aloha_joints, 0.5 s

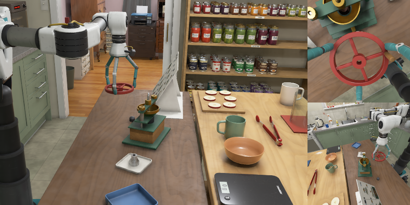R joints 89 25 -86 108 89 -94 -113, 531 0 223, 1 -1 -100, -96 -28 -1, 124, tips 0 -67 199, 59 35 200, -60 36 200. Torso joints 470. Base. Camera 564 -1395 700, 8 93 -37, 100 -8 3
[1.555, 0.435, -1.510, 1.885, 1.558, -1.635, -1.972, 0.71, 0.000, -0.067, 0.199, 0.059, 0.035, 0.200, -0.060, 0.036, 0.200, 0.470, 0.000, 0.000, 0.000]

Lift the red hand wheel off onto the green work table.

[1.342, 0.410, -1.664, 1.928, 1.302, -1.480, -1.881, 0.62, 0.000, -0.040, 0.199, 0.025, 0.014, 0.198, -0.024, 0.013, 0.198, 0.476, 0.000, 0.000, 0.000]
